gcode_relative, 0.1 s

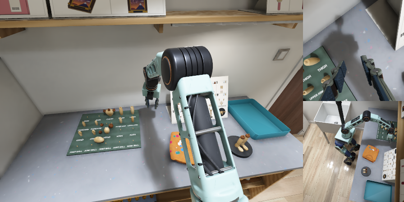R 659 168 928, 26 0 -96, -15 -99 -4, 39. Base. Head 3 39. Camera 6 139 1493, 78 4 -63, 5 -100 0

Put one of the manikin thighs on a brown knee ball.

G91 G1 X8.1 Y22.5 Z-0.5 A0.0 B-0.3 C1.2 S38.7
